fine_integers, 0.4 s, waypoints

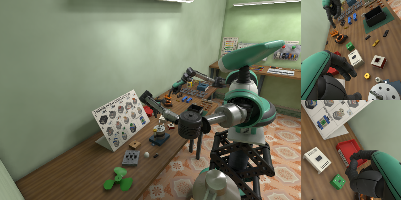R 492 -168 999, 0 -1 -100, 94 34 0, 0, tips 33 78 94, 29 110 121, 5 40 64, -10 37 58, -22 37 55. L 517 168 999, -2 -11 -99, -6 99 -11, 30, tips 15 -24 125, 23 -69 126, 7 -69 125, -10 -40 66, -21 -39 60. Base. Camera 112 1028 1578, 42 -79 -44, -89 -45 -4
49229,-16766,99901,17984,25687,-111,0,3316,7818,9427,2917,11014,12138,536,4004,6415,-977,3736,5832,-2212,3716,5462,51723,16809,99856,987,-31165,1719,3020,1458,-2396,12465,2340,-6894,12594,663,-6937,12520,-969,-4009,6581,-2141,-3893,5957,0,0,0

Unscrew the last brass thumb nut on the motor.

49235,-16775,99917,17985,25693,-111,0,3314,7832,9407,2923,11028,12133,534,4004,6428,-982,3723,5819,-2196,3719,5452,51068,20256,99768,-11592,-29455,2443,3034,1478,-2321,12466,2337,-6890,12596,660,-6872,12512,-976,-3980,6628,-2086,-3898,5884,-1,-11,-3
